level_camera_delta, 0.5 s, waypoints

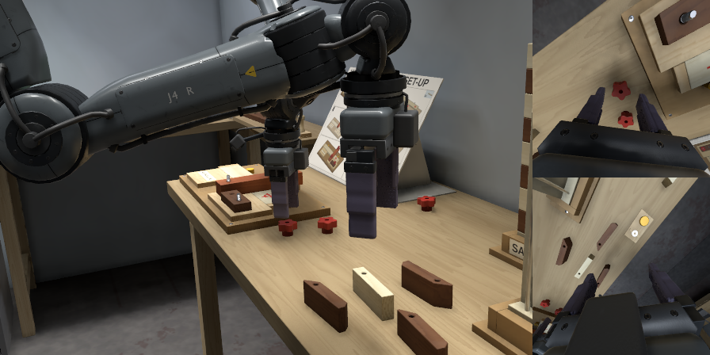R 110 223 636, 0 100 0, -41 0 -91, 94. L 17 363 1093, 0 100 0, 32 0 95, 56. Base. Camera 1222, -2 27 96, 100 6 0

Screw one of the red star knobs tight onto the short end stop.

L500528500500500500501 B500500500
